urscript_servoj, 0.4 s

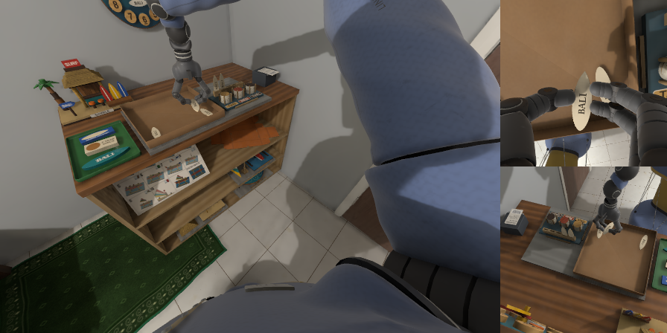R joints 120 6 -120 75 -68 32 -123, 902 63 84, 8 4 -100, 22 -98 -2, 19, tips 0 -23 159, 15 17 160, -15 20 161. Torso joints 462. Base. Camera 133 -18 456, 65 -15 -74, -23 -97 0
servoj([2.0950, 0.1090, -2.0963, 1.3153, -1.1809, 0.5562, -2.1551])
rq_move(223)
set_thumb([0.000, -0.023, 0.159])
set_index([0.015, 0.017, 0.160])
set_middle([-0.015, 0.020, 0.161])
set_torso([0.462])
set_base([0.000, 0.000, 0.0000])

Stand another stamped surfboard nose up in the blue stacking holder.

servoj([2.1061, 0.3446, -2.0455, 1.5012, -0.9585, 0.2297, -2.1063])
rq_move(247)
set_thumb([0.000, -0.011, 0.152])
set_index([0.015, 0.008, 0.156])
set_middle([-0.015, 0.010, 0.157])
set_base([0.000, 0.000, 0.0011])
